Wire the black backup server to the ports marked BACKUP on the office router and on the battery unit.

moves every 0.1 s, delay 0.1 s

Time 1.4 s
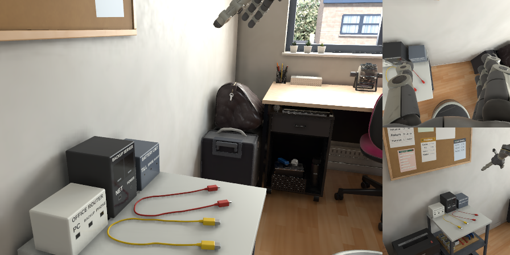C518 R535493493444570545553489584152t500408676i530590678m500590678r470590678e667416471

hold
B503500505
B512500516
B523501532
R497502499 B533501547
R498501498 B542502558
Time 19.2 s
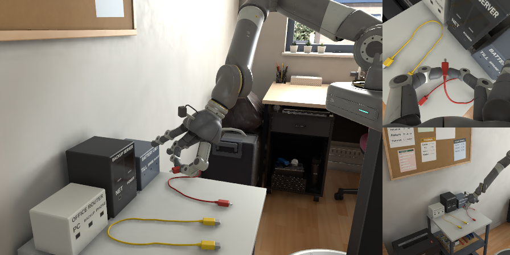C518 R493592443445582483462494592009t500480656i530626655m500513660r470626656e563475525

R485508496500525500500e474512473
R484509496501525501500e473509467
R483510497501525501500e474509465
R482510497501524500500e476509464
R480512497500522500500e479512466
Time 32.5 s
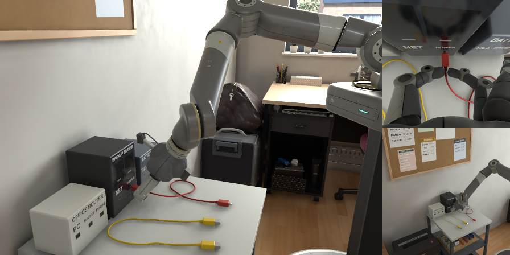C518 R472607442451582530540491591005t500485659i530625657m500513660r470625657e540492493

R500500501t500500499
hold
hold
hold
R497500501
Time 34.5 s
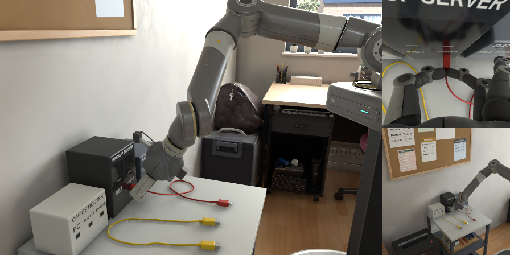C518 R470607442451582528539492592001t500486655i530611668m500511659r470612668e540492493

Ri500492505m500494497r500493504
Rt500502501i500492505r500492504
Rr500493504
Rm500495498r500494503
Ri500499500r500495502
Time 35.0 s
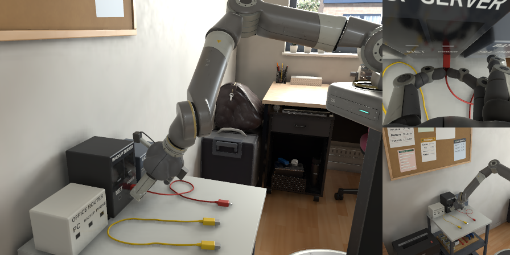C518 R470607442451582528539492592001t500486655i530600674m500511659r470600674e540492493

R495500506t500500501i500506496m500498499r500504498
R498500505t500495502i500514491m500504500r500517490
R501500503t500492502i500516490m500508501r500521487
R502500501i500516489m500509501r500516489
R503500500t500493503i500514489m500506501r500513489
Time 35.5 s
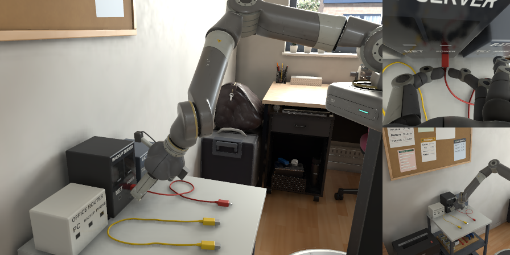C518 R471607443451582529540492591012t500481656i530616665m500517660r470616664e540491493

R503500498t500494502
Rt500498501r500506495
hold
Rt500501500
hold
hold
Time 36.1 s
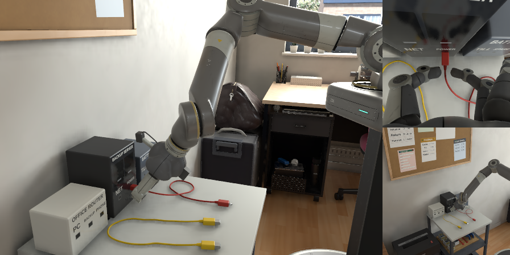C518 R472607442451582529540492591019t500477658i530625657m500520660r470625656e540491493

R512492499500496500500t500496500m500505500e504493508
R523483498501492500500e509483515
R528480498501485501500t500496500e513479522
R526483497500477501500e517481530
R522486498500473501500e520486536
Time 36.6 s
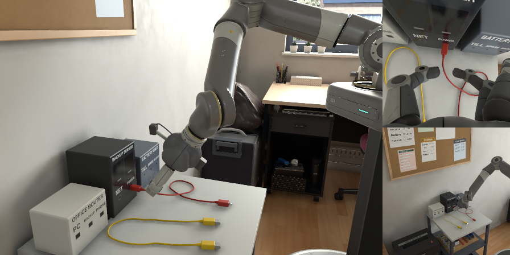C518 R482600440444581518518491598027t500474658i530625657m500524660r470625657e546483502

R519488498500472501500e521491537
R517490498500472501500e523493537
R516492499500472501500e524495536
R515493499499471501500e526493534
R514493499499471501500e526490530
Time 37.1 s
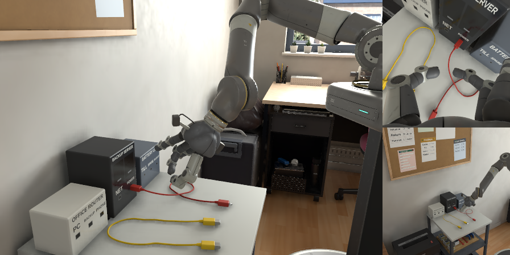C518 R492594438441580487466490594028t500473658i530625657m500524660r470625657e559478521

R514494499499471501500e525489524
R513495499499471501500e522485516
R511495499498471501500e518480506
R511495499498471501500e513475496
R510497500499472500500e506472485
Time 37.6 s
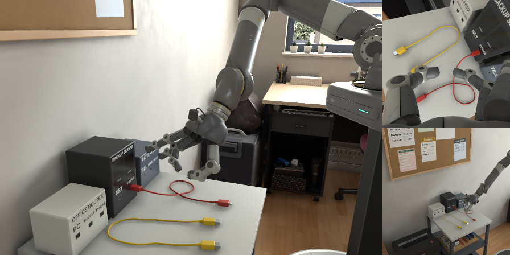C518 R499591437453578460426490566028t500473658i530625657m500525660r470625657e568471527

R510498500499471500500e499473476
R507498499498471500500e494478473
R508499500498471500500e491486475
R507499500498472500500e489494478
R507500500499472500500
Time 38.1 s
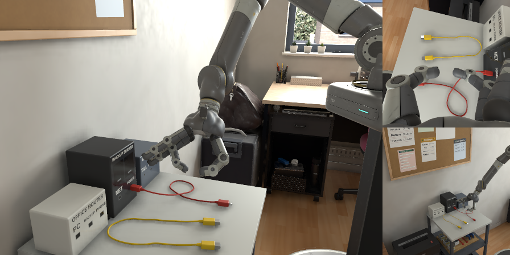C518 R505590436480576439402489518028t500473658i530625657m500525660r470625657e567460517

R506501500499471500500
R505501500499471499500
R505503500499472499500
R505504499499472499500
R505504499499471499500
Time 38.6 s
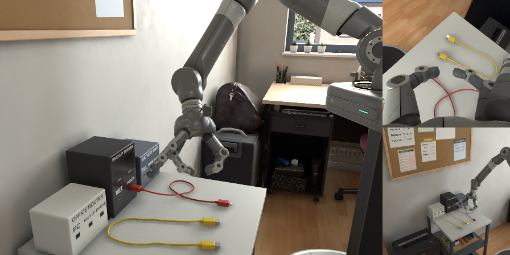C518 R510591436518575436409489461028t500473658i530625657m500525660r470625657e557466507

R504504499499471499500
R503505499499472499500
R503506499499472499500
R503507498499471499500
R503507498499471499500
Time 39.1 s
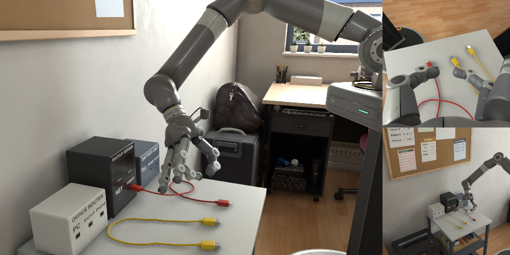C518 R513594436550573454442488419028t500473658i530625657m500525660r470625657e546477497

R503508499499471499500
R503509499500472498500
R503510499500472498500
R502510499500472499500
R502510499500474499500
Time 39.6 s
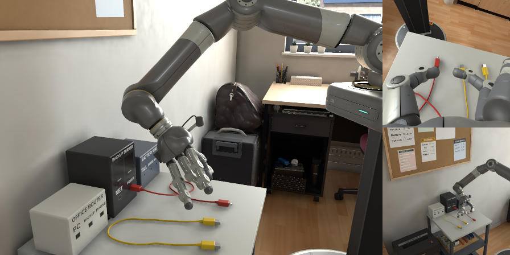C518 R515599437569571485492488401028t500473658i530625657m500525660r470625657e538489480

R502511499500477499500
R502514499500482499500
R501514500501488500500
R501510500501494500500
hold
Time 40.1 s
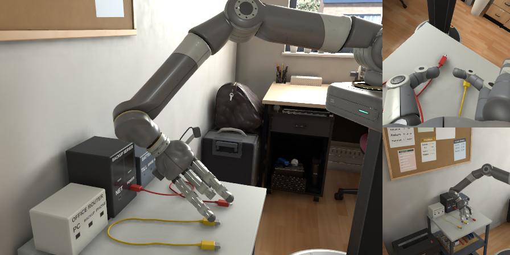C518 R516605438571570506520488403028t500473658i530625657m500525660r470625657e536495469

hold
hold
hold
R505500502500505500500
R509501505500510500500
R510502507500513500500
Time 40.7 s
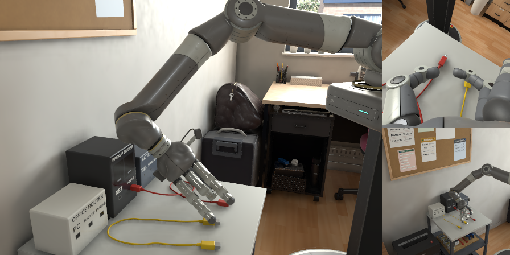C518 R518605438571570501513488402028t500473658i530625657m500525660r470625657e536494472

R510503506499514500500
R509504505499515500500
R508504504500515500500
R507505503500515500500
R506506503500514500500
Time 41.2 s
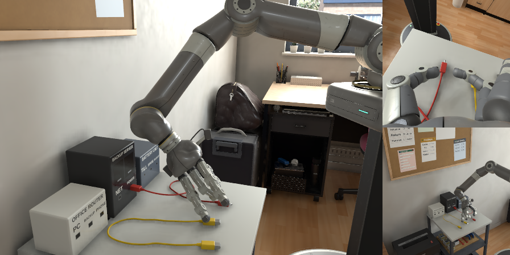C518 R523608440569570482486488402028t500473658i530625657m500525660r470625657e539491485

R505508504500512500500
R504511503499510500500
R503513502499506500500
R502513501
R501512500
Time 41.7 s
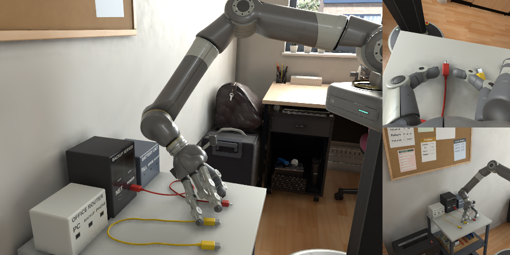C518 R525614441566570471471488405028t500473658i530625657m500525660r470625657e540493491

R500509500e499508502
R499505500e500504502
Re500503502
hold
Rt500499502
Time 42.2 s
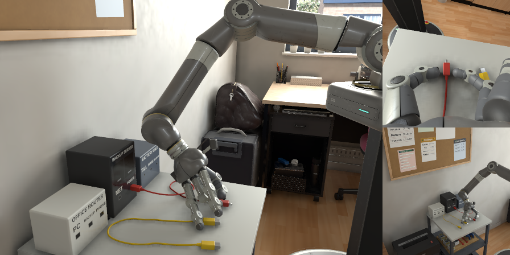C518 R525615441566570472471489405027t500474657i530625657m500525660r470625656e539495492

Rt500505502m500496500
Rm500495500
Rt500504501m500495500
Rt500503501m500495500
Rm500495500
Rt500502501m500495500
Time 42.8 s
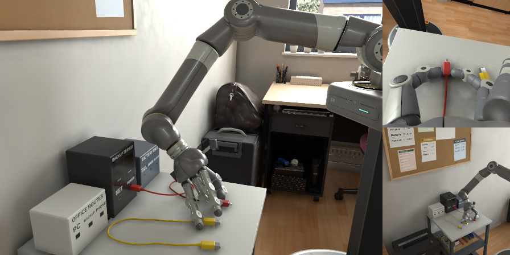C518 R525615441565570472471488405017t500478657i530625657m500519660r470625656e539495492

Rt500502501m500495500
Rt500503501m500500499
Rt500507497i500497503m500486492r500496503
Rt500516491i500493506m500473481r500493506
Rt500522486i500493506m500463471r500493506
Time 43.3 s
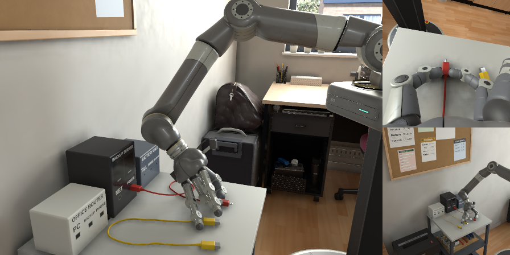C518 R524615441565570472471488405011t500481656i530624658m500515659r470624657e539495492

R501504500500500500500i500492506m500465473r500493506
Rt500523485i500492506m500464472r500492506
Ri500492506
Ri500492505r500492506
R501503500i500492505
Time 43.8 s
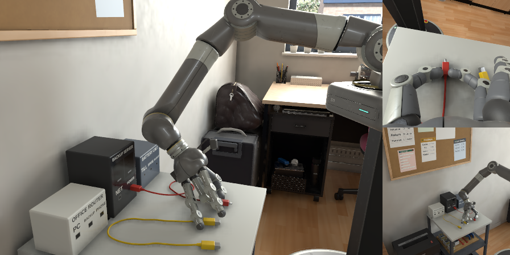C518 R524615441565570471471487405009t500481656i530612667m500514659r470622659e540494493

R501500500i500492505r500492506
R501495500i500492505
R501490500
R500487500r500492506
R500487499t500520487i500497501m500467476r500492505
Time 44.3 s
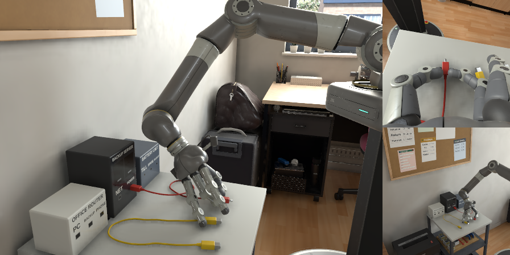C518 R525612441565570471471488405009t500481657i530601674m500514659r470615664e540493493

R500489499t500518489i500495502m500471480r500492505
R500494500t500515492i500493503m500475485r500492505
Rt500511494i500493503m500480489r500492505
Rt500510494i500496501m500482490r500492504
R500500500r500491504
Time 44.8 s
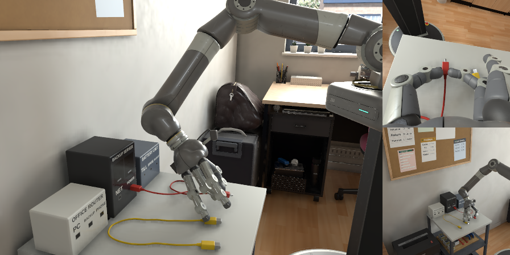C518 R525609441565570471471488405009t500481657i530593678m500513660r470603672e541489493

Rt500513492i500501499m500478486r500492504
Rt500516491i500502499m500475483
Rt500518489i500502499m500471480
Ri500515493r500515491
Ri500524486r500523485
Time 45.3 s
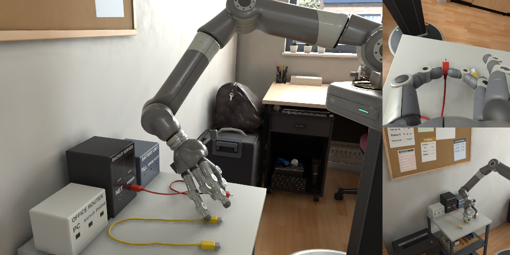C518 R524608441565570471471487405009t500481657i530593677m500513660r470598674e541489493

Ri500523486r500523485
Ri500520485r500520484
Ri500514489r500510491
Rr500504496
Rr500499500
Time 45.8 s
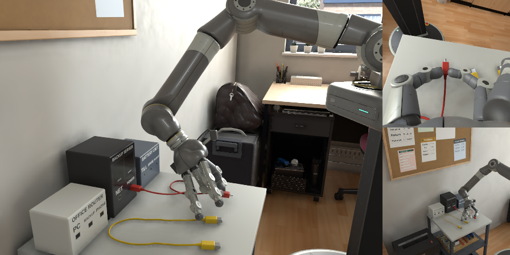C518 R525609441565570471471488405009t500481657i530625657m500513660r470627654e541489493

hold
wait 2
R497491504500505500500
R494483508500511500500
R494481511500517500500
R495484510500522500500
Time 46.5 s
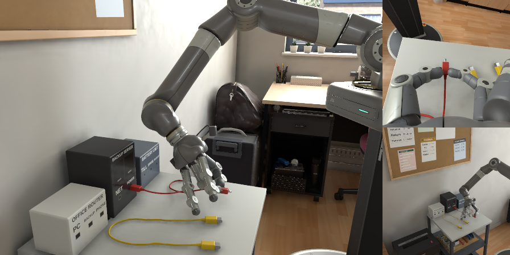C518 R523605443563570467464488407009t500481657i530627655m500513660r470624656e543486496

R494486509500524500500
R494487509500525499500
R494488509500526499500
R494488509500526500500
R494489509500525500500
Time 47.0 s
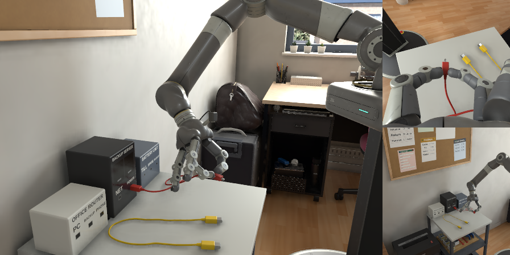C518 R520597447543570443427489433009t500481657i530627655m500513660r470624656e553476510

R494491509500525500500
R493492510500526500500
R493493510500526500500
R493494509500526499500
R493494509500525500500
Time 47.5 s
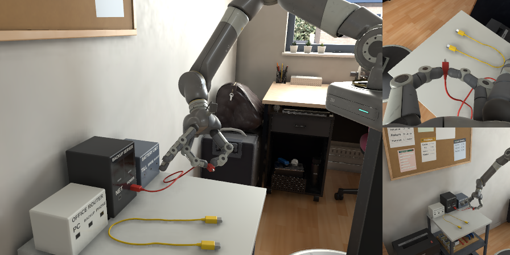C518 R515592452511571430404490475009t500481657i530627655m500513660r470624657e566467521

R493495509500525500500
R493496509500526500500
R493498509500526500500
R492498510500525500500
R492498510500525500500
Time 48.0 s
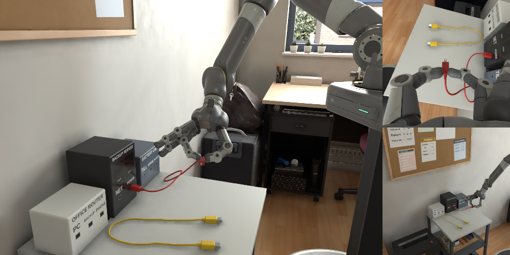C518 R510590457477571433403491524009t500481657i530627655m500513660r470624657e579462530

R492500509500525500500
R492501509499525500500
R491501510499526500500
R491502510500526500500
R491502510500526501500
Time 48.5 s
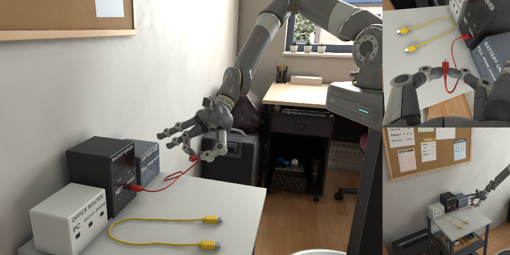C518 R505590464448571453428493570009t500481657i530627655m500513660r470624657e597483553

R489503510500526501500
R488503510500526501500
R488505509500525500500
R488506508500525500500
R489507508500526501500e478538492
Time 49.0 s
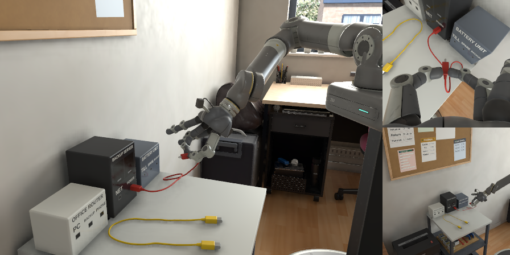C518 R500592470433571479465494593009t500481657i530627655m500513660r470624657e600506558

R488507509501526501500e473535488
R488509509501526500500e468529484
R487510508500526500500e467528481
R486511509500524501500
R487513510501520501500
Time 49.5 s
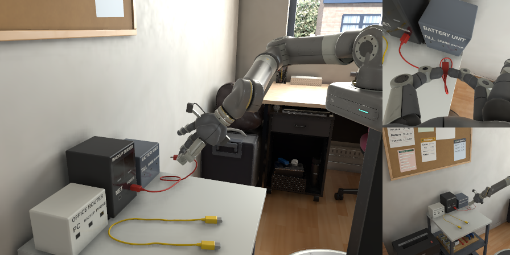C518 R494596476431572512513495599009t500481657i530627655m500513660r470624657e587524552

R486514510501514500500
R487514509501509500500
R492509506
R497503501500501500500
hold
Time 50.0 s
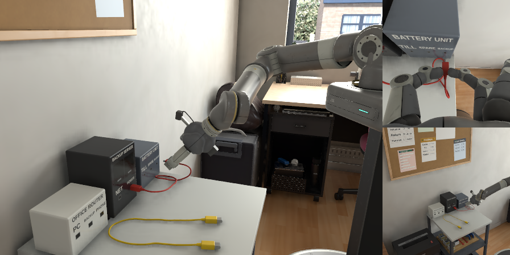C518 R488603481436571529535494593009t500481657i530627655m500513660r470624657e578530546

hold
hold
hold
R498503501e501504500
R496506502e501507499
R494506502
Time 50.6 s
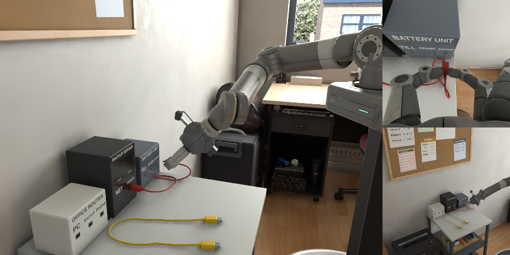C518 R487603481436571529536495593009t500481657i530627655m500513660r470624657e578530546

R493505502
R493503502
R494501502
R495499502
R496499502
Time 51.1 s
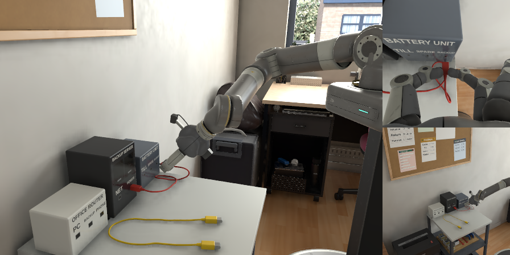C518 R484606483436572529536495593009t500481657i530627655m500513660r470624657e577531545

R497500501
R497500501
R496500501
R496500501
hold
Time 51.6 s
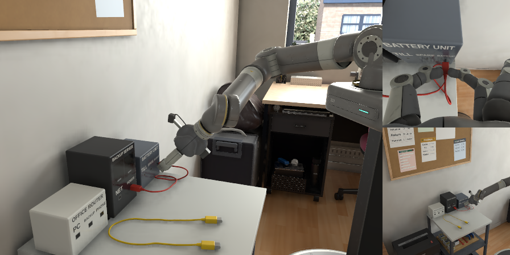C518 R482605483436572528536495593009t500481657i530627655m500513660r470624657e577531545

R497500501
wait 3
R496501502
R495501503500499501500
R494501503
R494501503500499500500
R494501503
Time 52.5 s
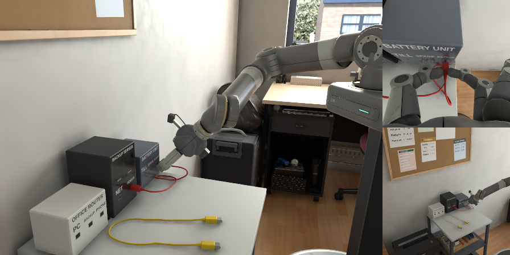C518 R482606483435571528535495594009t500481657i530627655m500514659r470624657e577531545

hold
R493502503
hold
hold
hold
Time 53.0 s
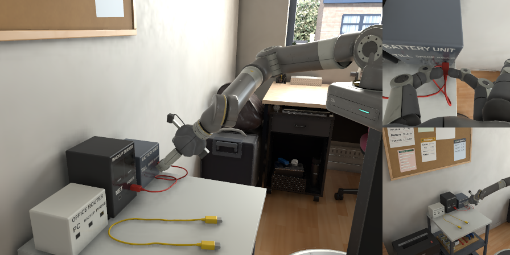C518 R481606484435571527534495594009t500481656i530627655m500514659r470624657e577530545

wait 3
R496501502t500509495m500484491r500501500
R498500501t500500499m500499500r500501500
Rt500498500m500501500r500499501
Rt500497500m500502500
Rt500497500m500503500r500499500
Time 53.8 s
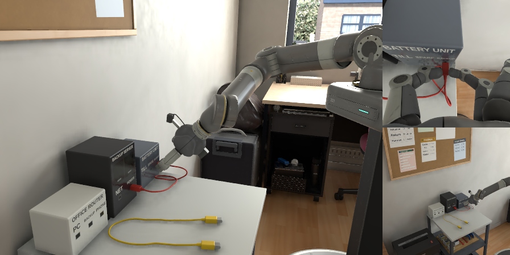C518 R481605484435571527534495594013t500479656i530627655m500515660r470624657e577530545

R500501500t500497500m500503500
R506502498501500500500t500497500e500503499
R511503496502501499500t500499500m500503500e499506498
R513503495502502499500t500501501i500499501r500501500
R513503495502502499500r500500501
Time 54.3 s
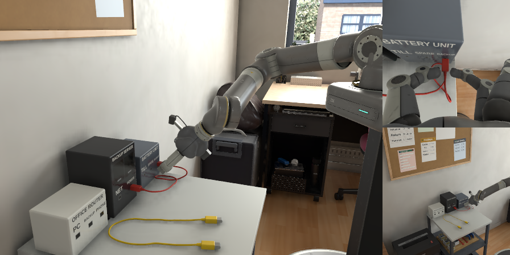C518 R484606483436571529535493593019t500476656i530627655m500519660r470623657e577532545

R508502497i500498502r500500501
Rm500501500
Ri500499501r500501500
hold
hold
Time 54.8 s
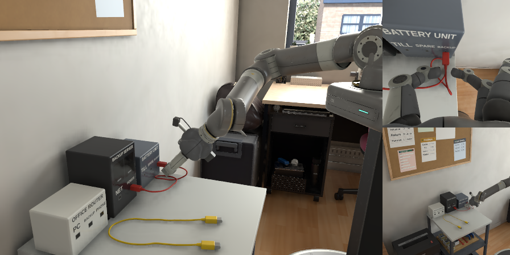C518 R486607482437571531536491593020t500477657i530625657m500520660r470625656e576532544

Rt500505500m500495500
hold
hold
Rt500503500m500495500
Rt500503500
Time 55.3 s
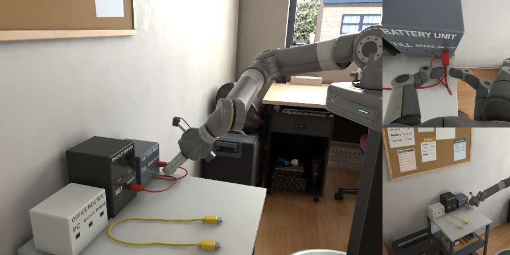C518 R486607482437571531536491593010t500482657i530625657m500515660r470623658e576532544

Rt500500501m500500501
Rt500505497i500498502m500491495r500499500
Rt500502500i500499500m500499500r500501499
R498500501t500505497i500498501m500491495r500500499
R494500502t500500501i500502498m500503502r500503497
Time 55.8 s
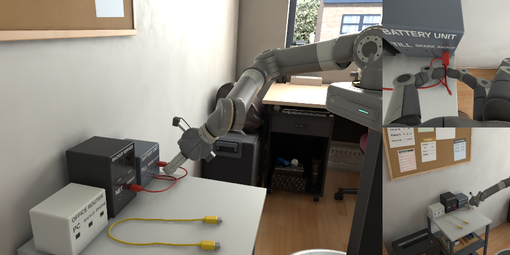C518 R486607482437571531536491593002t500485657i530622659m500510658r470620661e576532544

R491500503i500503497m500504502r500505496
R490500504t500499502i500503497m500505503r500503497
R492499504i500505496m500503502r500503497
R493499504t500498503m500502502r500505496
Rt500498504i500505496m500502502r500505496
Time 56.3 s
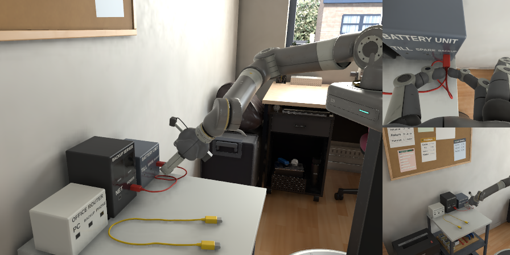C518 R484607482437572531536492593003t500486656i530620661m500513660r470618662e575532543

Ri500504496
R496500503t500497504i500502498r500504496
R497500503t500496504r500502498
R498500503t500496504
R501500502t500496504m500501501e502504500
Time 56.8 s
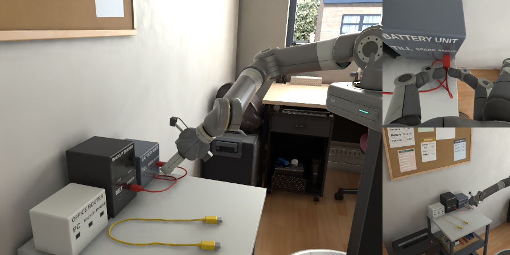C518 R484607482437571531536492593004t500486657i530625657m500514661r470624657e575532544

R501500501t500496504
Rm500499499
Rt500497502
hold
Rm500499499
Rt500498501
hold
Rt500489501m500508500
R498500501t500483501m500511500
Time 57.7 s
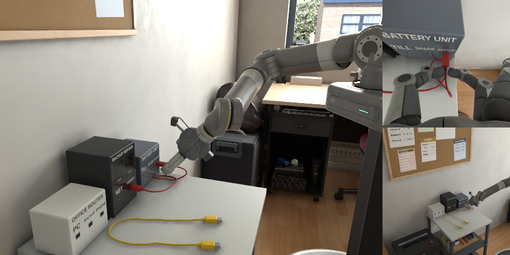C518 R485607482437571531536491593006t500484659i530625657m500513660r470625657e576533544

Rt500482501
R499499500t500493498
R505494495500498500500t500501498
R513487486500496500500t500504498m500501500
R518482480501490500500t500504499e505488507
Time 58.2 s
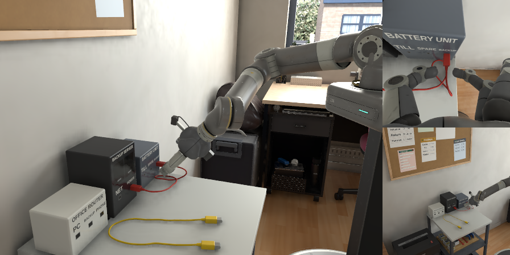C518 R486605481436571530534491594030t500470658i530625657m500524660r470625657e576532544

R520480476500481500500t500502500e514484512
R518482477500475499500e521477518
R515485480500472499500e525473519
R512488482500471499500e528470520
R512489483500470499500e527470516
